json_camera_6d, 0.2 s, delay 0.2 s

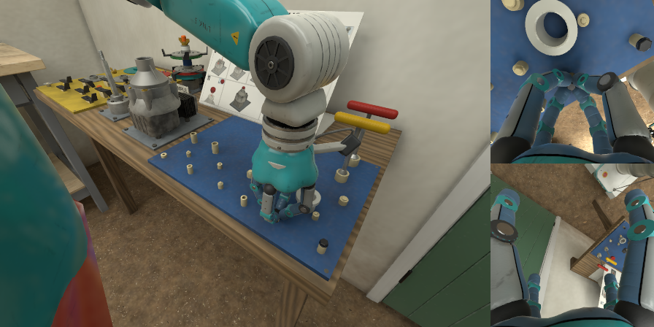R 394 -132 -178, 0 79 61, -68 -45 58, 126, tips 0 -73 123, 72 0 123, 0 72 123, -72 0 123. L 50 71 328, 1 79 62, 84 33 -43, 8, tips 0 9 122, 10 0 123, 0 -12 123, -10 0 122. Base. Head 47 37. Camera 1089, 0 -79 -61
{"right": {"position": [0.394, -0.132, -0.178], "rotation": [-0.733, 0.412, -0.541, -0.680, -0.446, 0.582], "gripper": 0.126, "thumb": [0.000, -0.073, 0.123], "index": [0.072, 0.000, 0.123], "middle": [0.000, 0.072, 0.123], "ring": [-0.072, 0.000, 0.123]}, "left": {"position": [0.050, 0.071, 0.328], "rotation": [0.542, -0.521, 0.660, 0.840, 0.330, -0.430], "gripper": 0.008, "thumb": [0.000, 0.009, 0.122], "index": [0.010, 0.000, 0.123], "middle": [0.000, -0.012, 0.123], "ring": [-0.010, 0.000, 0.122]}, "base": [0.000, 0.000, 0.000], "head": [0.823, 0.653]}

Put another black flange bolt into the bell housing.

{"right": {"position": [0.394, -0.132, -0.178], "rotation": [-0.733, 0.413, -0.540, -0.680, -0.446, 0.582], "gripper": 0.126, "thumb": [0.000, -0.073, 0.123], "index": [0.072, 0.000, 0.123], "middle": [0.000, 0.072, 0.123], "ring": [-0.072, 0.000, 0.123]}, "left": {"position": [0.049, 0.059, 0.320], "rotation": [0.543, -0.519, 0.660, 0.840, 0.331, -0.431], "gripper": 0.000, "thumb": [0.000, 0.005, 0.120], "index": [0.002, 0.000, 0.119], "middle": [0.000, -0.005, 0.120], "ring": [-0.003, 0.000, 0.119]}, "base": [0.000, 0.000, 0.000], "head": [0.822, 0.652]}
